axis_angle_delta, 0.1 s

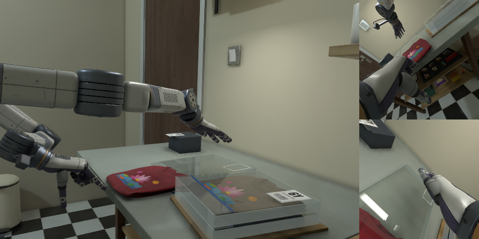R 800 -122 876, 13 4 -99, 95 27 14, 27, tips 56 104 75, 26 137 104, 4 153 102, -17 144 98, -40 123 85. L 400 -125 798, 34 -4 -94, -93 11 -34, 70, tips 15 12 123, 15 -101 125, 6 -44 74, -10 -40 66, -22 -39 60. Base. Camera 244 -919 1118, 49 86 -13, 87 -49 3

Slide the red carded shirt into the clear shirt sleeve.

right position: 0.1 0.0 -3.9; rotation: -0.04 0.72 -0.69 0.2; gripper: 2.8; thumb: -0.1 0.1 0.0; index: 0.0 0.6 -0.7; middle: 0.0 -0.1 0.1; ring: 0.0 0.0 0.0; little: 0.0 -0.1 0.1
left position: 1.1 0.2 0.0; rotation: -0.01 0.01 -1.00 2.0; gripper: 7.0; thumb: 0.0 0.0 0.0; index: 0.0 -0.4 -0.2; middle: 0.0 0.0 0.0; ring: 0.0 0.0 0.0; little: 0.0 0.0 0.0
base: 0.0 0.0 0.0
